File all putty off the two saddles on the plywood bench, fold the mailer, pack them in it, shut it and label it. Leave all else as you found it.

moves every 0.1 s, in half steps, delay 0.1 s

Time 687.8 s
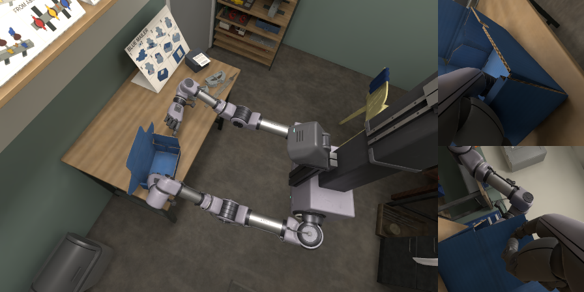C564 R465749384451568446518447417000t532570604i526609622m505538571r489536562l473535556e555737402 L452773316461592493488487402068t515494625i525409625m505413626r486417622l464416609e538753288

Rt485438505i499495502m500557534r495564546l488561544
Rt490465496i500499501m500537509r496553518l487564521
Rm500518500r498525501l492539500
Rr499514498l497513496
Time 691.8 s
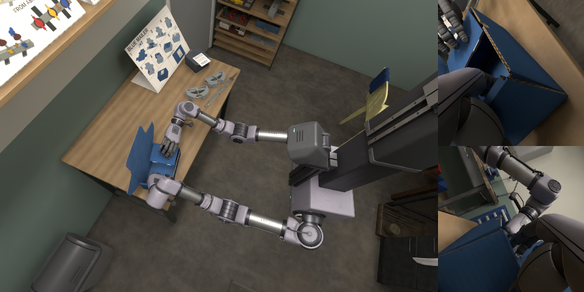C564 R463762362450572451514451414078t515503626i525595626m505597625r485593622l462592608e556756388 L452773316461592493488488402068t515494625i525409625m505413626r486417622l464416609e538753288

Rt500502500i500497500
Rm500499500r500499500l500498501
Rm500499500r500499500
Rt500501500i500497501m500498500r500498500
R500502500506502499500l500499500
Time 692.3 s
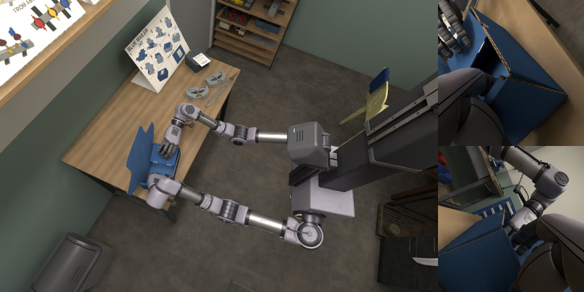C564 R463762361449574456511455411074t515505626i525593626m505595625r485591622l463590609e556757386 L452773316461592493488487402068t515494625i525409625m505413626r486417622l464416609e538753288

R500506500514508500500
R498508500520512498500i500497500
R498510498522514496500
R496510499522514496500t500501500
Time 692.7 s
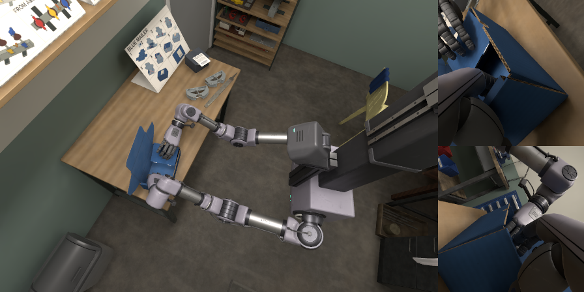C564 R462763362448578465506463407072t515506626i525593626m505593625r485589622l463589609e556759384 L452773316460592493488488402068t515494625i525409625m505413626r486417622l464416609e538753288

R496512499524514496500
R498510500520510497500i500497500m500499500r500499500
hold
Rt500501499l500499501
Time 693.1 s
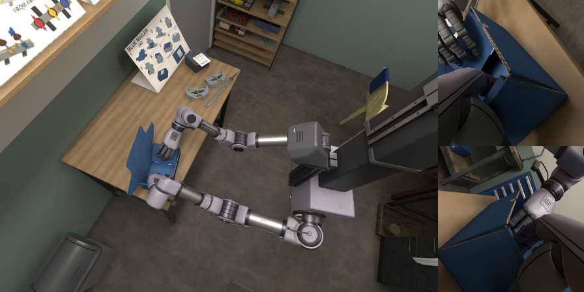C564 R461765362448584483496478403071t515506626i525592626m505593625r485589622l463589609e556759377 L452773316461592493488487402068t515494625i525409625m505413626r486417622l464416609e538753288

Rm500499500r500499500 L502512500
Rt500502499i500497500m500498500r500498500l500498501
Rt500503500i500495500m500497500r500497500l501497500
R500504502506504499500t500504500i500494500m500496500r500496500l501496500
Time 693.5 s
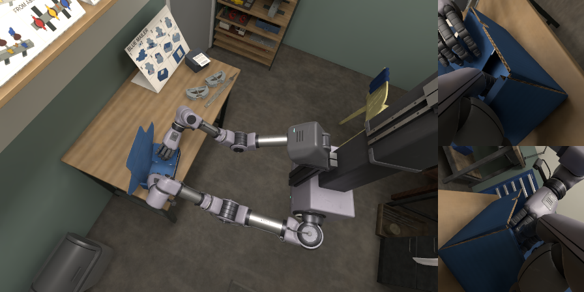C564 R461765362448584484496478402068t516508625i525591625m505591625r486587622l463588610e556759377 L452773316461592493488487402068t515494625i525409625m505413626r486417622l464416609e538753288

R499508504516510497500t500504500i499493500m500496500r500496500l501497500
R499510506522512496500r500497500l500498500
R499510508524512496500t500504499i499493500m500496499r500496500l501497500
R499508506520512497500t500504499i499493500m500496499r500496500l501496500
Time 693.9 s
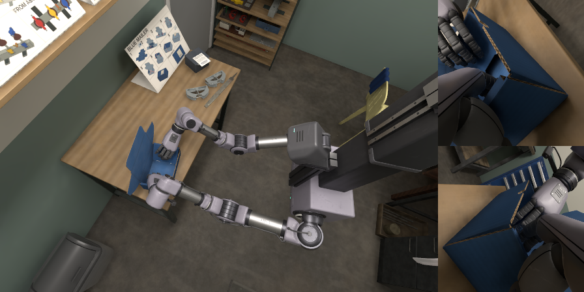C564 R461767364449586497489490401060t516512625i524587625m505587625r486583622l464583610e556759374 L452773316461592493488487402068t515494625i525409625m505413626r486417622l464416609e538753288

Rt500504500i499493500m500496500r500496500l501496500
R500502502t500504500i499493500m500496500r500496500l501496500
Rt500504500i499494500m500496500r500496500
Rt500504500i499493500m500496500r500496500l501497500
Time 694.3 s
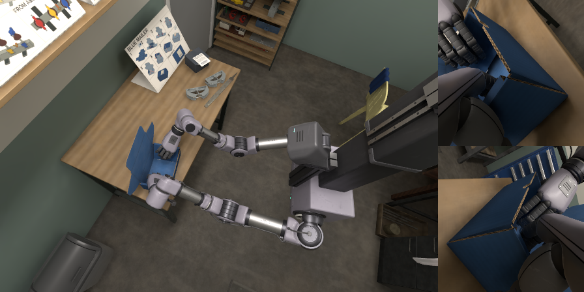C564 R461768365450587505485497401049t516517624i524582625m505582625r486578622l466578610e556759370 L452773316461592493488487402068t515494625i525409625m505413626r486417622l464416609e538753288

Rt500503499m500497500r500497500l501497500
R501500504502500500500t500503499i499493499m500497500r500497500l501497500
R502502510504502499500t500503499i499493499m500497500r500497500l501497500
R504504511506504499500r500497500
